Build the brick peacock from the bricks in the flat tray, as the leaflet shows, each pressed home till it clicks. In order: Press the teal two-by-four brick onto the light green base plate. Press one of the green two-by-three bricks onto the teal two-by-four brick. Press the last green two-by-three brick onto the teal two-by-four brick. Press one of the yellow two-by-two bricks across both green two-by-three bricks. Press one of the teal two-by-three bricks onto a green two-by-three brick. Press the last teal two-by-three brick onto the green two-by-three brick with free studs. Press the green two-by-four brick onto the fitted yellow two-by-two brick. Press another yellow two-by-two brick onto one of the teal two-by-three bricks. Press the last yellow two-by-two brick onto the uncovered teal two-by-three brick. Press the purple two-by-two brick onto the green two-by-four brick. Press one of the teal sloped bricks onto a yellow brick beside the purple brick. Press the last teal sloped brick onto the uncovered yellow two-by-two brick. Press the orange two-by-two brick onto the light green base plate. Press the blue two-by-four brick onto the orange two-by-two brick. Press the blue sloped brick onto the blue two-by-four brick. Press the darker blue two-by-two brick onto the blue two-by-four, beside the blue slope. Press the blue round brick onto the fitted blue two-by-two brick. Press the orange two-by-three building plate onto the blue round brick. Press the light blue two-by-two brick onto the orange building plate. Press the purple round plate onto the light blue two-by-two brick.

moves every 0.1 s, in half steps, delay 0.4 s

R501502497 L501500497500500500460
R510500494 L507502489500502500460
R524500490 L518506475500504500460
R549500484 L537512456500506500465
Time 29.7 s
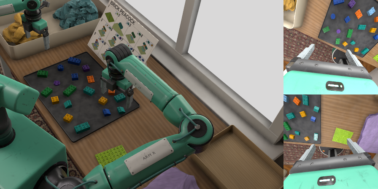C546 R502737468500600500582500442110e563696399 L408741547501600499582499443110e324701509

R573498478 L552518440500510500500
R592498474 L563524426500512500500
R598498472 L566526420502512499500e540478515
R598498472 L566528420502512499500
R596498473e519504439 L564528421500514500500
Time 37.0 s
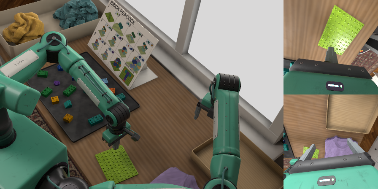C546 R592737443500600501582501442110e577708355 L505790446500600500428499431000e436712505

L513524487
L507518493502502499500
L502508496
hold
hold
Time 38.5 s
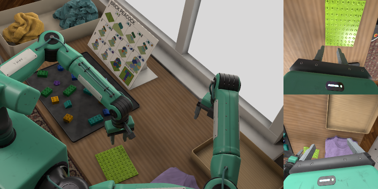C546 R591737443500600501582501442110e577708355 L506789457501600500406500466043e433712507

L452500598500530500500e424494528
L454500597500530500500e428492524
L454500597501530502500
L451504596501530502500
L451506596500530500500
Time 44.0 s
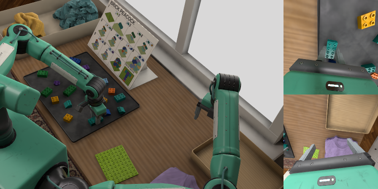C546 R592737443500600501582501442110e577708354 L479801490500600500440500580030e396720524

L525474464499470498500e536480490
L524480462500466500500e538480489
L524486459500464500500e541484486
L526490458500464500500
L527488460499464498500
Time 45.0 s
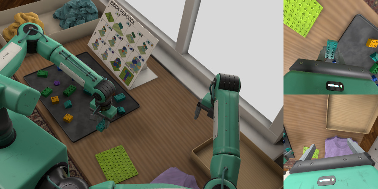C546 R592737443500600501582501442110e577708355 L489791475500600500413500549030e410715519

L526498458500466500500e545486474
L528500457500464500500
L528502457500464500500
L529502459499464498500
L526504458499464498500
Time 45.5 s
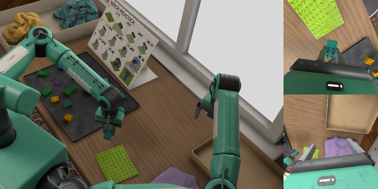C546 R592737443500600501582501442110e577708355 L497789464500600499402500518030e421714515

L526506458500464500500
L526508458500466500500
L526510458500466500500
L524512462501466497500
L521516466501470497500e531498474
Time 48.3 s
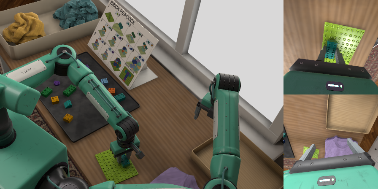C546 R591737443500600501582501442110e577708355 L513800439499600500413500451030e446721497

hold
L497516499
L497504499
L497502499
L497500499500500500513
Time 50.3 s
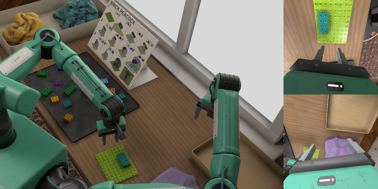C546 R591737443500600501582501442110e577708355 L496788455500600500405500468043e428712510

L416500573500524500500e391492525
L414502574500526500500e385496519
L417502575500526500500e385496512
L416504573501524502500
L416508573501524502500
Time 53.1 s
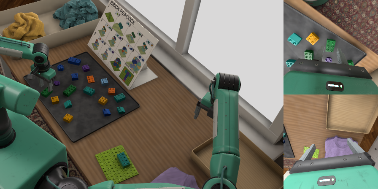C546 R591737443500600501582501442110e577708355 L416795529501600500413501550043e326717513

L504536500
L500532500
L499520498
L499508498500500500500
L500502500
hold
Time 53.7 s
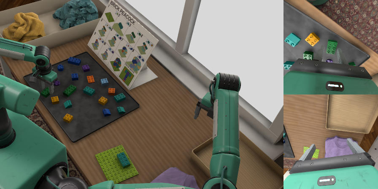C546 R591737443500600501582501442110e577708355 L417799529500600500413501549043e328719514

hold
L499502498500500500460
L499502498500500500460
L499502498500500500465
hold
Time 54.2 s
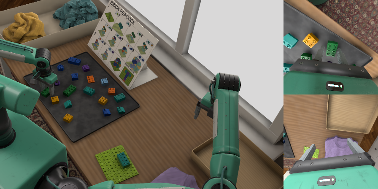C546 R591737443500600501582501442110e577708355 L417802529500600499413500549043e329720515

L501498497
L502482496
L506464491500498500500
L521444477500492500500
L538434462500484500500e525468510
L556438446500478500500
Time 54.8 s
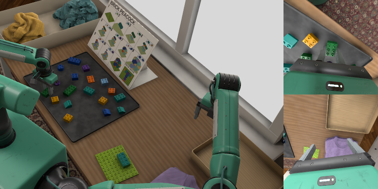C546 R591737443500600501582501442110e577708355 L417802529500600499413500549030e329720515

L569452436500478500500
L575466430500478500500
L577474427500476500500e588472528
L576482425499476498500e590474524
L578486424499478498500e595478521
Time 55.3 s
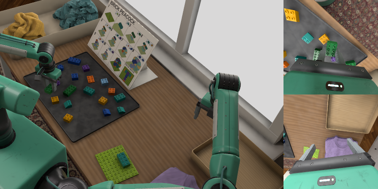C546 R591737443500600501582501442110e577708355 L425788521500600500408500539030e333714516

L578494424499478498500e604482516
L579496426500476500500e606480512
L580498425500476500500e612486506
L579502426499478498500e608488499
L578504424499478498500
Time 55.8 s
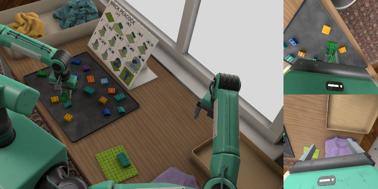C546 R591737443500600501582501442110e577708355 L445780502500600500402500519030e356708523

L578506424499476498500
L578508424499476498500
L579510426499476498500e608498473
L577512427500478500500e607498467
L576514425502478499500e604498459
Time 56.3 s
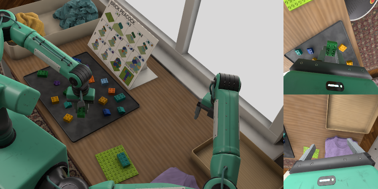C546 R592737443500600501582501442110e577708355 L467780481500600500400500498030e387706524

L574516426501476497500e598508456
L577518427499476498500e594508451
L577520427499478498500
L574524426499478498500
L570528431499478498500
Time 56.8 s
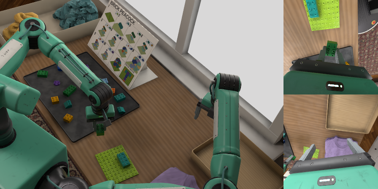C546 R592737443500600501582501442110e577708355 L488783461499600500403499476030e416706516

L564530437499480498500
L544528457501488497500e550512455
L525524475
L508516490
L501508497
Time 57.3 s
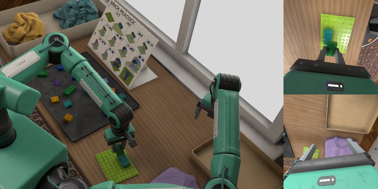C546 R592737443500600501582501442110e577708355 L509789441499600499410499456030e441712501

L499502498500500500500
hold
L497502499
hold
hold
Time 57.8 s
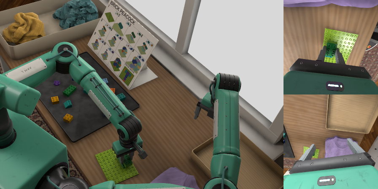C546 R591737443500600501582501442110e577708355 L516794435500600500413500451030e448715494

hold
L496500500
hold
L496500500
hold
hold
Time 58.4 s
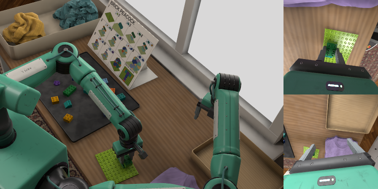C546 R592737443500600501582501442110e577708355 L516794434500600500413500451030e448715494

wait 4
L500508500
L500514500498500501500
L499514498
L499512498
L499512498
L497514499
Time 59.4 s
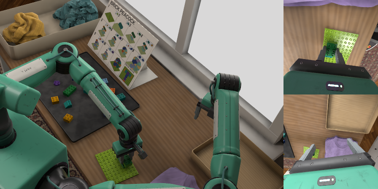C546 R592737443500600501582501442110e577708355 L516795435500600499413500451030e448715494

L497520499
L497524499
hold
hold
hold
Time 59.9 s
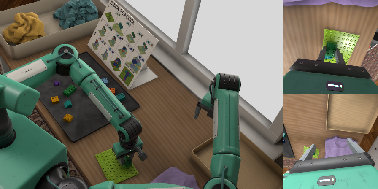C546 R591737443500600501582501442110e577707355 L516797435500600499413499451030e448717494

L497512499
L497504499
L497502499
L497502499500500500513
hold
hold
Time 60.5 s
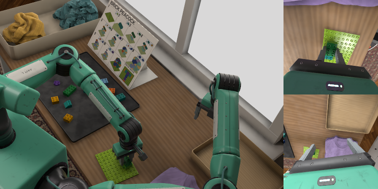C546 R592737443500600501582501442110e577708355 L516797435500600499413499451030e448718494

hold
L497496499
L498480501
L497462502500498500500
L491436508500492500500e486454508
L481416519500486500500e474438516
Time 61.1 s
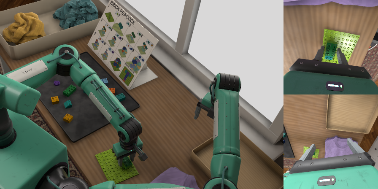C546 R592737443500600501582501442110e577708355 L516797434499600499413499451043e448718494

L463416539500484500500
L446432557500482500500
L434452571500480500500
L428470577500482500500e414472555
L426484581500482500500e411476550
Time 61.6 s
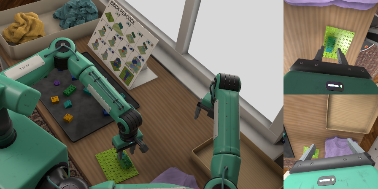C546 R592737443500600501582501442110e577708355 L514784437500600499416499446043e445709496

L426490581500482500500
L424498579501482502500
L421502582501480502500
L423504581500480500500e401496533
L424506582500482500500e397498528
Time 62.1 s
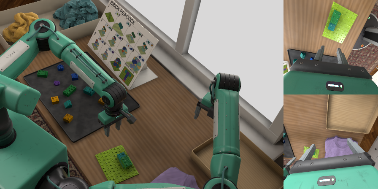C546 R592737443500600501582501442110e577708355 L498771456500600499426500433043e424700511

L424510582501482502500e399502523
L423514581501482502500e402506516
L424514579500482500500e400506510
L423514581500480500500
L423516581501480502500
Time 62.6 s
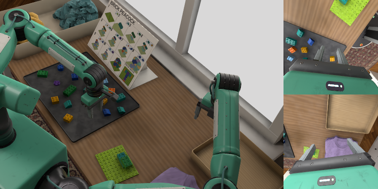C546 R591737443500600501582501442110e577708355 L478771478501600499439499421043e397701521

L423516581501482502500
L426518578500482500500e415510491
L426520581500482500500e417508488
L424520579501482502500
L424522579501480502500
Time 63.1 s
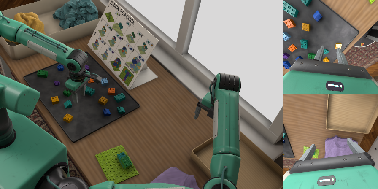C546 R591737443500600501582501442110e577708355 L458774500500600499454499411043e369704524

L426522578502480499500
L426524578502482499500e438512479
L426526578501482502500e448506480
L426526578501482502500
L428526577501482502500
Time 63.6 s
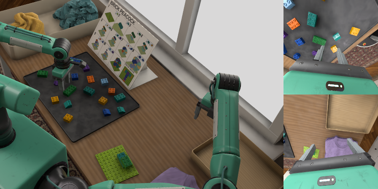C546 R591737443500600501582501442110e577708355 L439779522500600499470499405043e346709521

L427528576501482502500
L429532575500482500500
L437534565502484499500e483508492
L457532545503490501500
L475526525
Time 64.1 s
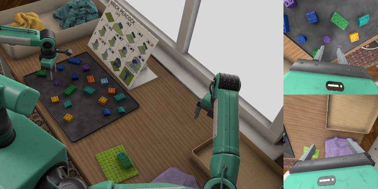C546 R591737443500600501582501442110e577708355 L419786544500600499487499401043e332714516

L489518509500498500500
hold
L500502500
hold
hold
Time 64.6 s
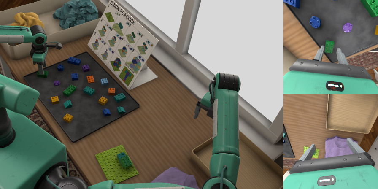C546 R591737443500600501582501442110e577708355 L406794559500600500498500400043e327717513

hold
hold
hold
L501500494
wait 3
L500516500500498500500
L502530499
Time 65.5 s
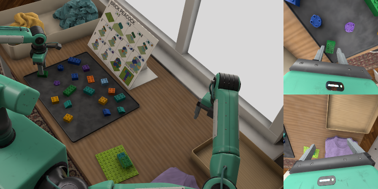C546 R591737443500600501582501442110e577708355 L406795559500600499499499400043e327717513

L502536499500498500500
L500530500
L499518498
L499508498
hold
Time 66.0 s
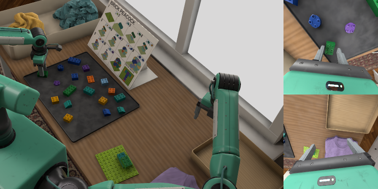C546 R591737443500600501582501442110e577708355 L406798559500600499500499400043e328718514

hold
L499500498500500500460
L499500498500500500460
L500500500502500499460
L500502500502500499490
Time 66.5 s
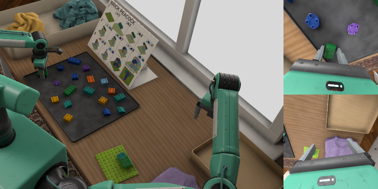C546 R591737443500600501582501442110e577708355 L406802559500600499500499400043e329720514

L501500497500500500490
L507488489500500500490
L518474480500502500500
L536466459500508500500e513482506
L555466438500514500500e520478509
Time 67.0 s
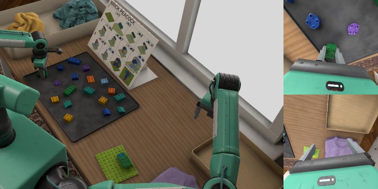C546 R591737443500600501582501442110e577708355 L406802559501600500500500400030e328720514

L569472425500520500500e533480515
L572476423500522500500e542484519
L573480420500522500500e548484520
L571484421500522500500e552484520
L574486419499522498500
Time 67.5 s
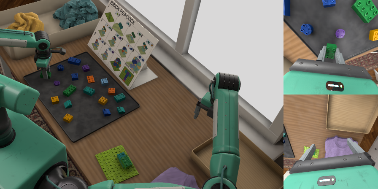C546 R591737443500600501582501442110e577708355 L413795551501600500495500400030e330717515

L573486420499522498500
L573488420500522500500
L573490420500522500500e575484519
L573492420499522498500e585484516
L573492417499522498500e586486513
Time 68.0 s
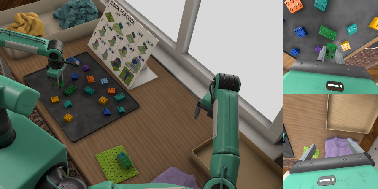C546 R591737443500600501582501442110e577708355 L433790529500600500474500403030e343713520

L573494417499522498500e592488509
L573494420500522500500e595488505
L573494420500522500500e599490500
L573496420499522498500e602494494
L574496419499522498500e601492489
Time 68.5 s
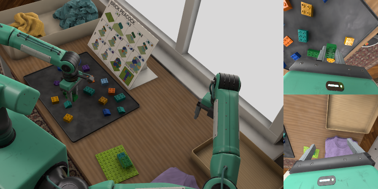C546 R591737443500600501582501442110e577708355 L453787508500600500455500411030e363711525

L573498420499522498500e600492483
L572498418499522498500
L570500419500522500500
L571500421500522500500
L573502420499522498500
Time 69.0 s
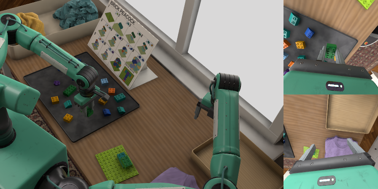C546 R592737443500600501582501442110e577708355 L473785486500600500438500422030e390709524

L571504421501520497500e591502458
L571506421501520497500e590502452
L568510423500520500500e587506446
L562516429500520500500e576512448
L544518449e555508459
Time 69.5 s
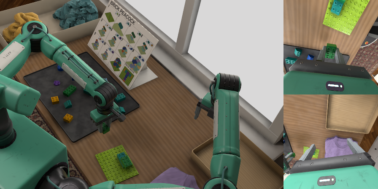C546 R592737443500600501582501442110e577708355 L493785464500600499423499436030e418710516

L524518471499504498500e530508477
L509512488499502498500e514506489
L502504496e503504498
Le500500500
hold
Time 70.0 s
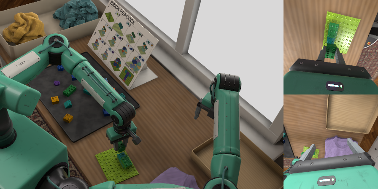C546 R592737443500600501582501442110e577708355 L510788445499600500413499450030e439713502

L497502499
hold
hold
hold
L496500500
hold
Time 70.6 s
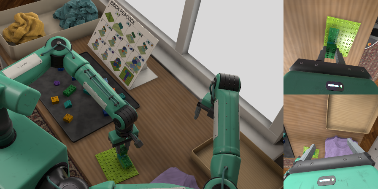C546 R592737443500600501582501442110e577708355 L511790443500600499413500451030e441714501

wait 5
L497508499
L498514501501502502500
L500520500
L499524498
L498522497
L500516496
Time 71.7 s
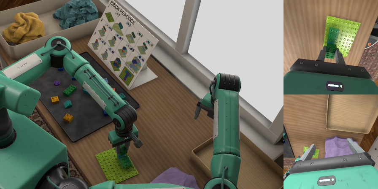C546 R592737443500600501582501442110e577708355 L511790443500600499413500451030e441715501

L499512498
L497512499
L498512501
L497514499
L497520499
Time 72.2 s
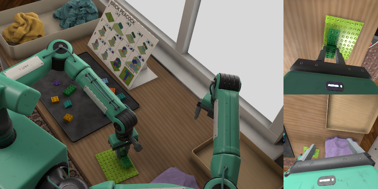C546 R592737443500600501582501442110e577708355 L511795443499600500413499451030e442718500

L497524499
L497522499
hold
hold
L497512499
